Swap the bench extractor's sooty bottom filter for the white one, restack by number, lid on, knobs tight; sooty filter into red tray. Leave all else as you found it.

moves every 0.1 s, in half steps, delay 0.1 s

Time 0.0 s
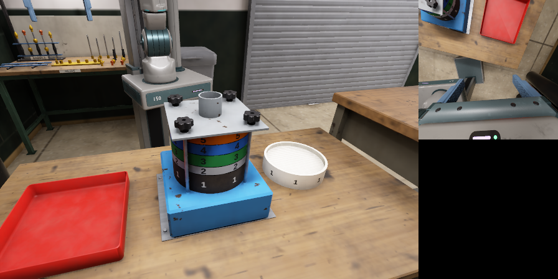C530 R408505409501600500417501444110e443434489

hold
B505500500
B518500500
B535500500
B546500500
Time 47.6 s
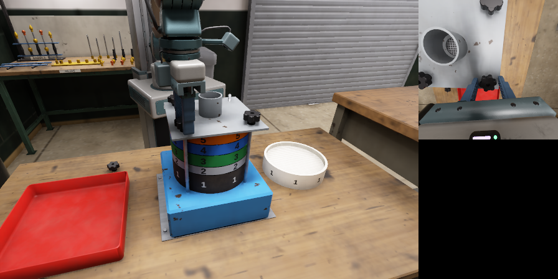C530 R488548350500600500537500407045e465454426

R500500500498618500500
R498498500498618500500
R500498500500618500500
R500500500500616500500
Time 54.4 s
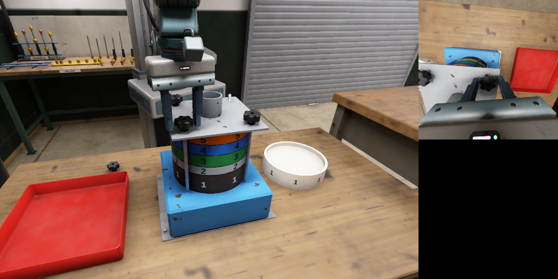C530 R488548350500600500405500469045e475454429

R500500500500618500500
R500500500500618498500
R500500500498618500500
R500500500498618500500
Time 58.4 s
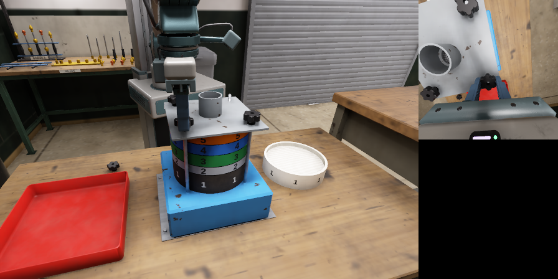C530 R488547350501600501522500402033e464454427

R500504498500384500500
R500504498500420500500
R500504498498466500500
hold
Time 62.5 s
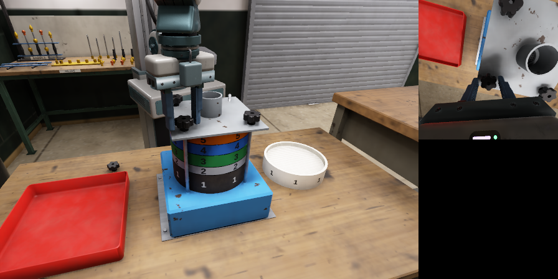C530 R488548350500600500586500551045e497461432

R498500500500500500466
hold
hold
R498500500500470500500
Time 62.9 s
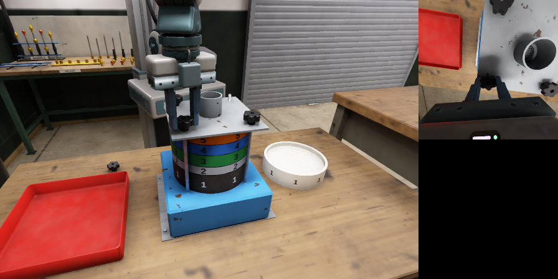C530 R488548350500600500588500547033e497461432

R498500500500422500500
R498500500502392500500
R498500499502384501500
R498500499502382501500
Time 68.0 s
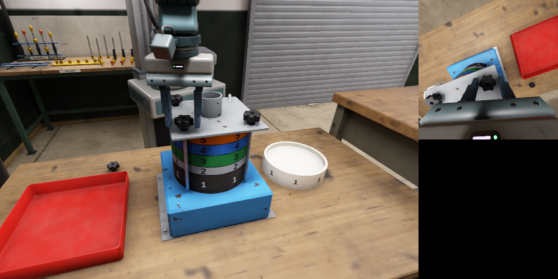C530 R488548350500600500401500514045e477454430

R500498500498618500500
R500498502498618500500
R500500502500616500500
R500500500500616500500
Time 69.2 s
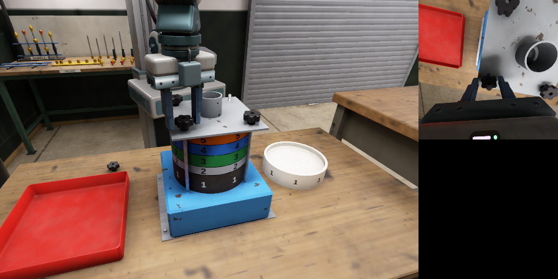C530 R488548350500600500587500549045e496460432

R498500499500500500490
R498500499500498500490
R498500499500494500490
R498500500500458500500
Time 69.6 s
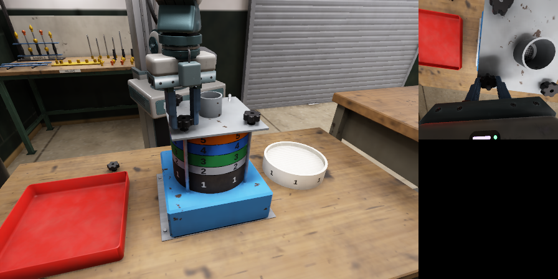C530 R488548350500600500588500547033e496461432

R498500499500414500500
R498500499502392500500
R498500499502388500500
R498500499502386500500
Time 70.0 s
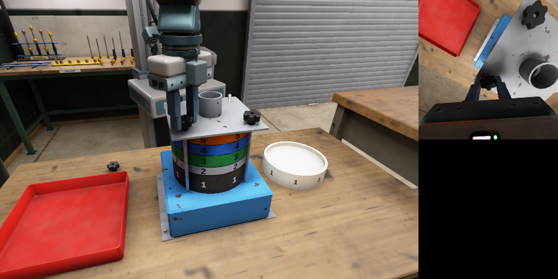C530 R488547350500600500554500584033e492458432

R498500499502386501500
R498500499502386501500
R498500499502386501500
R498502499502386501500
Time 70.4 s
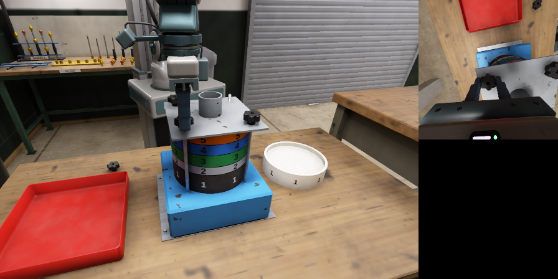C530 R488547350500600499473501596033e485456431

R497502497502386501500
R497502497503386503500
R497502497503386503500
R497502497503386503500
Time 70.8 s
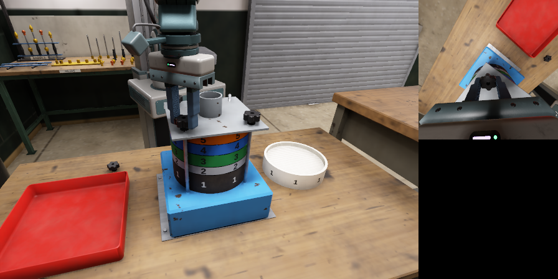C530 R488547350501600499416501554033e478454430

R497502497501386504500
R497502497501386504500
R497502497501384504500
R499502496501384504500
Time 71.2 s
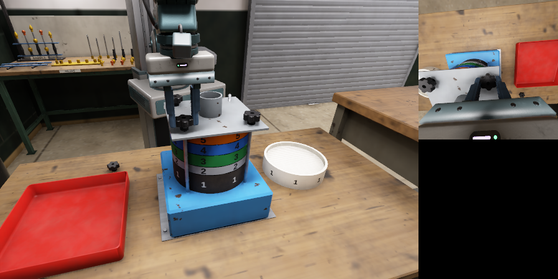C530 R488547350502600500407501464033e472454429

R499502496499386504500
R499502496499386502500
R499502496499386502500
R499502496499386502500
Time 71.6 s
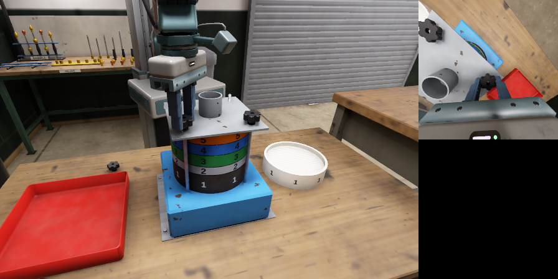C530 R488547350501600501465501406033e466454427

R500502498499386502500
R500502498499386502500
R500502498498390500500
R500500498500428500500
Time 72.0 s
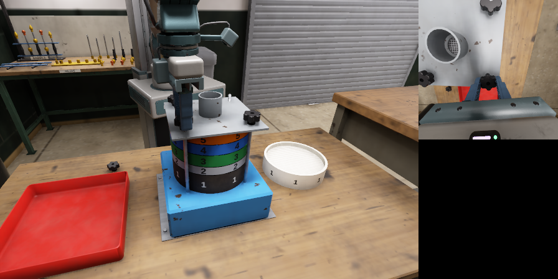C530 R488547350500600500546500411033e461454426

R500496498500472500500
hold
R500496500
hold
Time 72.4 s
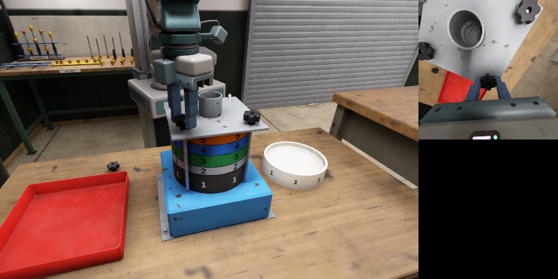C530 R488546350500600500573500431033e459455425

hold
R500480500
R496460501500504500500
R478452512500520500500
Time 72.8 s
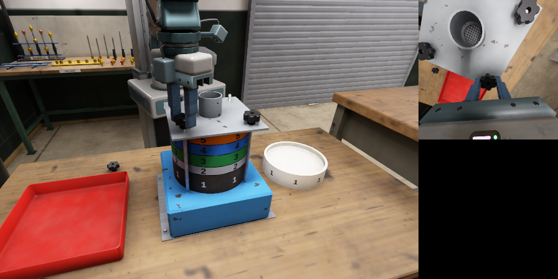C530 R488545350500600500572500431033e458454426

R455456526500538500500
R424464544500556500500
R404476555500568500500
R393490560500572500500
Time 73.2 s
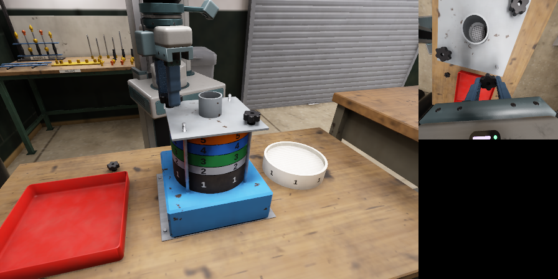C530 R479536355500600500552500415033e456448435

R393502560500572500500
R393512560502572500500
R395522559502572500500
R397534557500570502500
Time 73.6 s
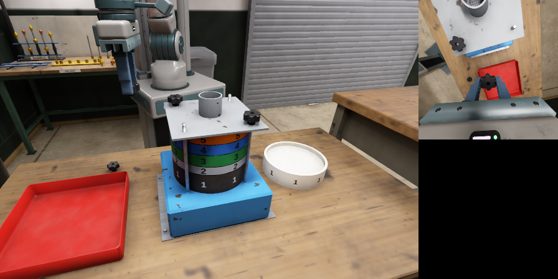C530 R456536367500600500501500400033e452441447

R401542556500570502500
R406554554500572500500
R410564552500572500500
R417574548500570502500
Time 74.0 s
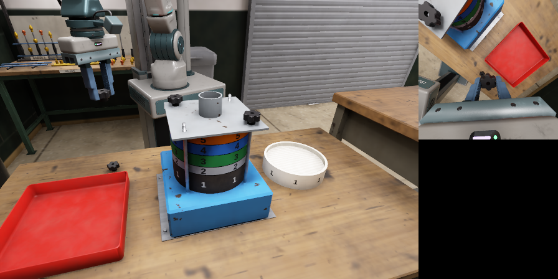C530 R434545379500600500449500414033e448439452

R424584544500572502500
R433594537500572500500
R440600534500572500500
R452608529500570500500
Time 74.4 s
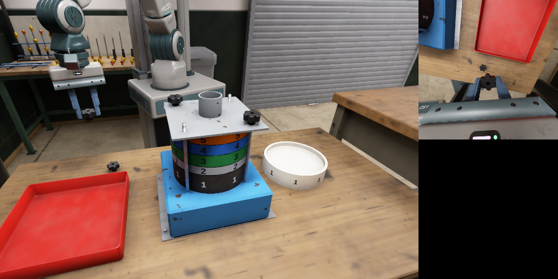C530 R418563388500600500412500452033e443443446

R462612522500570502500
R471616517500572502500
R478618512499572502500
R484616508498570500500
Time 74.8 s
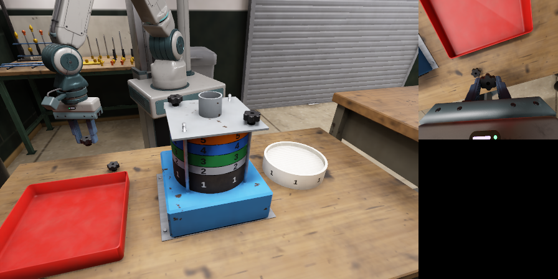C530 R409587393500600501400500504033e436454430

R491608506498562500500
R497572503498538500500
R500534500500514500500
R502516500
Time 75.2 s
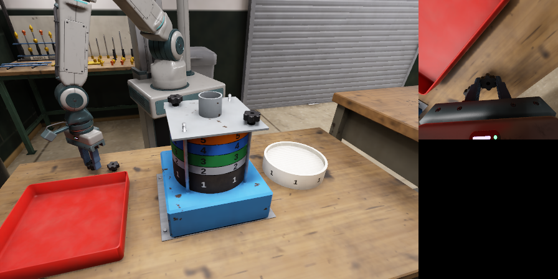C530 R407608395500600500410500544033e429468418

R502514500
R500508500
hold
hold
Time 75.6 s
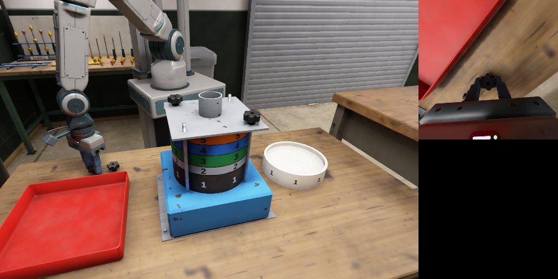C530 R407611395500600500411500546033e428470416

R500500500
hold
hold
hold
R500500500500500500515
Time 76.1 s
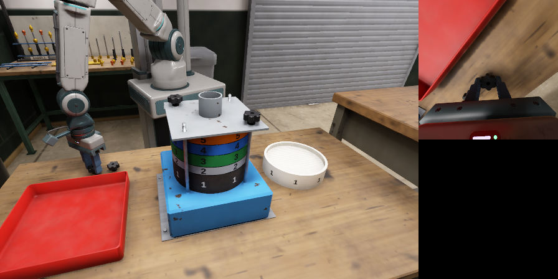C530 R407611395500600500411500546033e428470416

hold
hold
hold
R500490500
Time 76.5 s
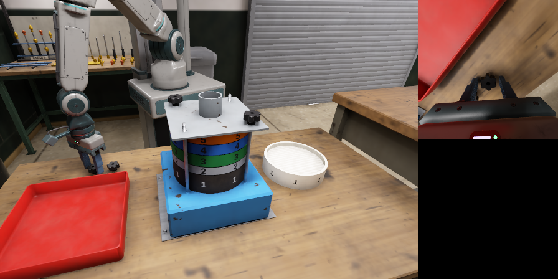C530 R407611395500600500411500546048e428470416

R500466500
R504436499500506500500
R511404495500524500500
R520386491500538500500
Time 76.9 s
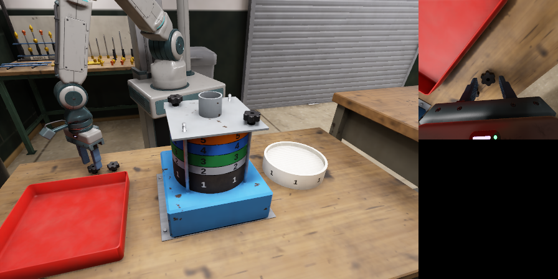C530 R407604395500600500412500548048e431465419

R537382484500544500500
R552388479500544500500
R565396473500544500500
R575404469500544500500
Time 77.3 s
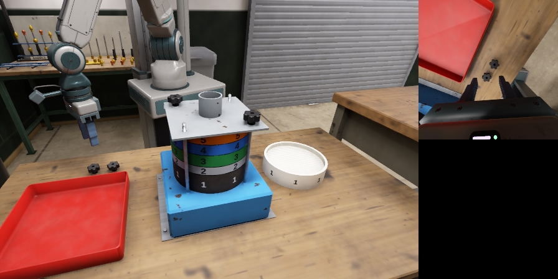C530 R414580392500600500430500572048e449451431

R584412466500544500500
R590418463500544500500
R596426464500544500500
R600432463500544500500
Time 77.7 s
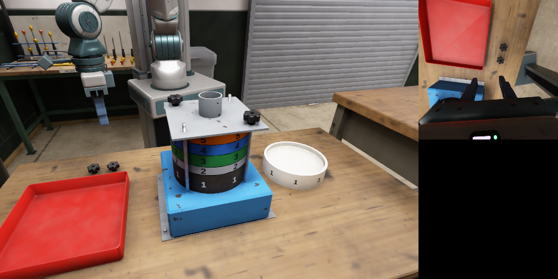C530 R432560385500600500457500590048e464444442

R604438464500544500500
R606444463500546500500
R610450462500546500500
R613454464500544500500
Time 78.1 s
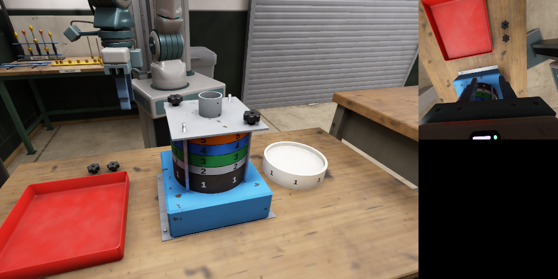C530 R454547377500600500488500599048e474442449

R615458465500544500500
R615462465500544498500
R617468466498544499500
R618474468498544500500
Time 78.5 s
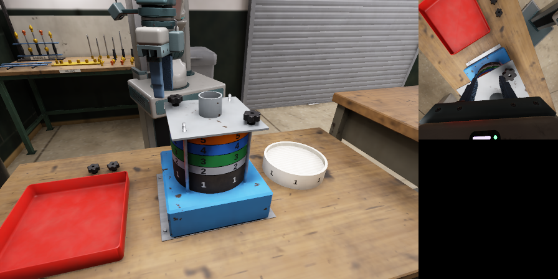C530 R479537370500600500521500598048e484444450

R620478470500544500500
R622486469500544498500
R621498472500544498500
R610510477498540499500
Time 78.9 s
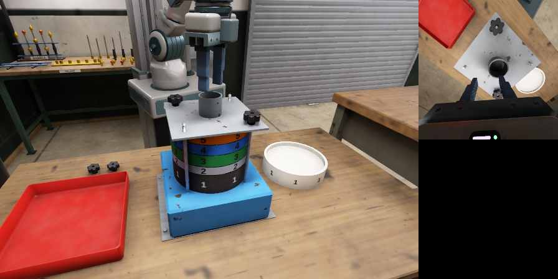C530 R504532363500600500551500586048e497451447

R579526484498532500500
R543530491500522500500
R517518496500510498500
R504504499
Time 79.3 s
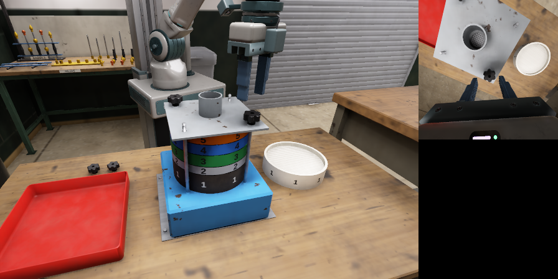C530 R522537360499600500570500571048e507459444

hold
R498500500500500500500
hold
hold
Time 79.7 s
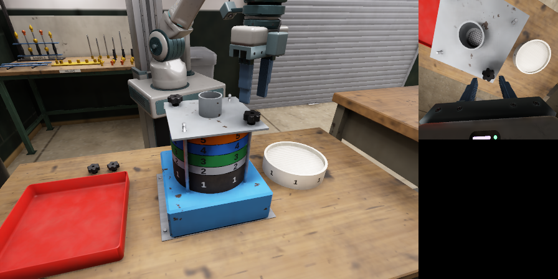C530 R523537360500600500571500570048e507459444

R500500500
hold
R502508500
R502526500
R504542499
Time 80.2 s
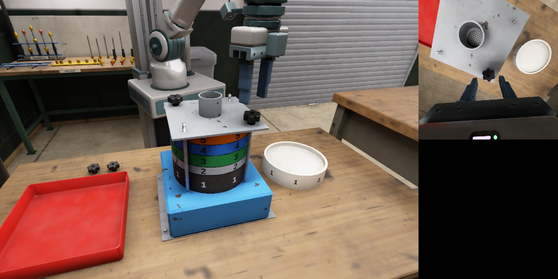C530 R523538359500600500571500570048e507460444

R501550498500498500500
R500542500
R498526500
R500512500500500500460
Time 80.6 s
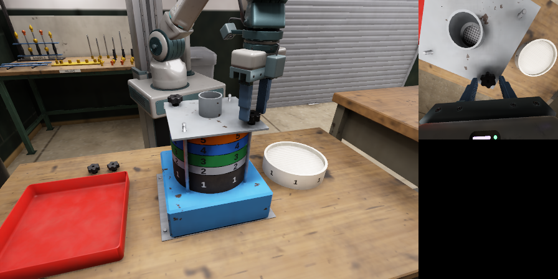C530 R523547359500600500571500571048e509462442

R500504500500500500460
R500500500500500500464
hold
R500500500500482500500
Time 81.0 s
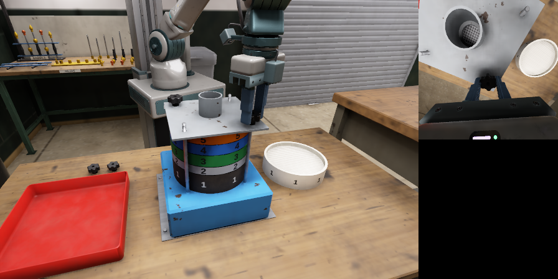C530 R523549359500600500571500571033e510463441

R500502500500438500500
R500502500502400500500
R500502500502384500500
R500502500502382501500
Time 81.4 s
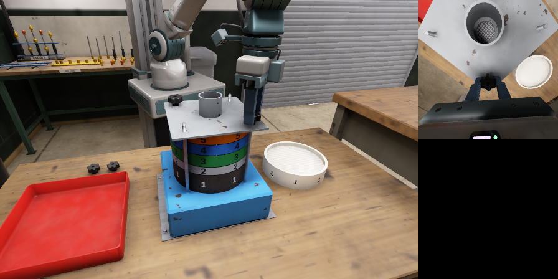C530 R523549359500600500537500593033e506461440

R500502500502382501500
R500502500502382501500
R500502498502382501500
R500502498503382503500
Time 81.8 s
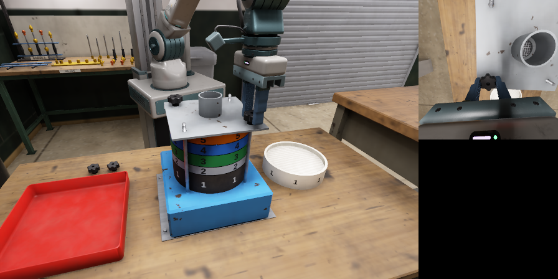C530 R523549359501600499463501593033e499458438

R500502498503382503500
R500502498503382503500
R501502498501382504500
R501502498501382504500
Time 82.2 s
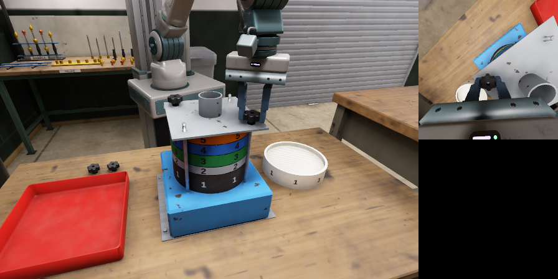C530 R523549360501600500402501520033e493456435

R501502498501382504500
R501502498501382504500
R501504498501382504500
R501504498499382504500
